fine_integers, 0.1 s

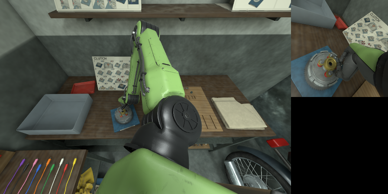R 368 -350 93, -4 2 -100, 92 -39 -4, 5, tips 18 32 106, 18 62 108, 6 43 74, -10 40 66. Base. Head -66 52. Camera 81 -69 703, 25 -56 -79, -91 -41 0
36849,-35026,9339,-25841,-17191,338,502,1768,3231,10649,1809,6156,10835,623,4310,7365,-986,4007,6575,0,0,0,-11526,9090

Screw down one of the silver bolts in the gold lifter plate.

36779,-35061,9439,-24306,-19075,888,496,1778,3210,10660,1755,6210,10824,620,4321,7388,-983,4000,6575,-3,4,2,-11523,9089
